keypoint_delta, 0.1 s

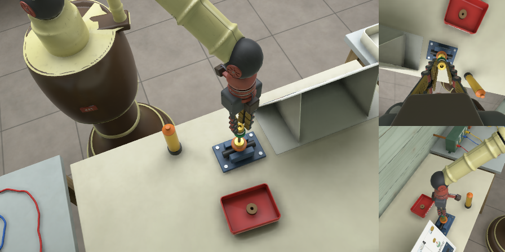R 51 811 455, 0 100 -1, -80 -1 -61, 24. Camera 995, -10 87 49, 99 11 0

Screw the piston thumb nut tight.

R500500500504499480499500520
